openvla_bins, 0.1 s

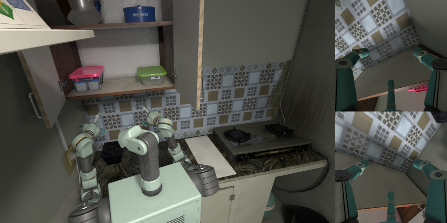R -136 14 1136, -52 -27 81, -85 24 -46, 110, tips 0 -63 146, 54 31 147, -54 32 146. L -434 71 1047, -12 -34 93, -99 11 -9, 109, tips 0 63 147, 54 -31 146, -54 -31 146. Base. Camera 1864, -4 -90 -43

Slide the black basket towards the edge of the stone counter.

129 133 129 128 128 128 198 128 128 128 128 128 128 128 128 128 129 133 129 128 128 128 197 128 128 128 128 128 128 128 128 128 128 128 128
